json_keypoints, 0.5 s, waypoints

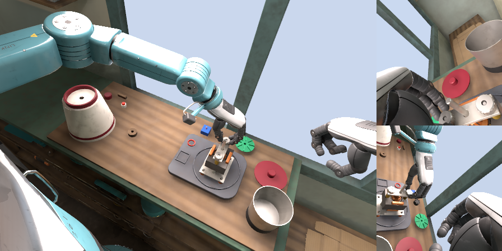R 525 -320 296, 0 0 -100, 55 84 0, 5, tips 18 33 106, 18 61 108, 6 43 74. L 552 -107 151, 2 -3 -100, -54 84 -4, 16, tips 15 -32 124, 23 -64 125, 6 -62 125. Base. Camera 165 -236 657, 53 37 -76, 63 -78 7
{"right": {"points": [525.3, -319.7, 415.6, 518.6, -330.1, 295.6, 532.2, -309.5, 295.6], "thumb": [17.7, 32.6, 106.3], "index": [18.0, 61.4, 108.0], "middle": [6.5, 43.2, 73.8]}, "left": {"points": [549.9, -102.6, 270.5, 542.7, -91.5, 150.0, 561.8, -121.5, 151.3], "thumb": [15.2, -32.4, 124.3], "index": [23.3, -64.4, 124.6], "middle": [6.2, -61.6, 125.3]}, "base": [0.0, 0.0, 0.000]}

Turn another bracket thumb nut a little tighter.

{"right": {"points": [525.6, -320.1, 415.4, 518.9, -330.5, 295.4, 532.5, -309.8, 295.4], "thumb": [17.8, 32.5, 106.3], "index": [17.9, 60.7, 107.3], "middle": [6.4, 43.2, 73.9]}, "left": {"points": [550.9, -102.6, 271.1, 551.5, -97.0, 150.8, 550.1, -116.9, 151.5], "thumb": [17.1, -58.8, 113.8], "index": [22.0, -53.7, 121.2], "middle": [5.6, -48.0, 119.4]}, "base": [-0.2, 0.0, 0.000]}
